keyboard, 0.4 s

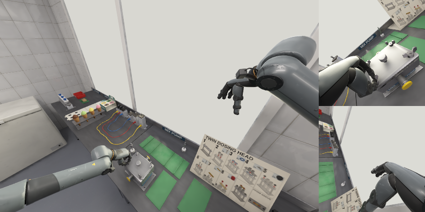R 292 236 381, 0 100 0, 4 0 100, 96, tips 17 -13 122, 29 106 123, 6 107 125, -18 107 121. L -222 699 383, -1 100 -1, -65 -1 -76, 0, tips 17 -35 122, 25 -59 123, 6 -44 73, -13 -40 65. Base. Camera 834, 0 55 84, 100 0 0

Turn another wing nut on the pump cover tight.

L> w1 e27 thumb -2 10 5 index 1 -9 5 middle 0 0 -4 ring 0 0 -4
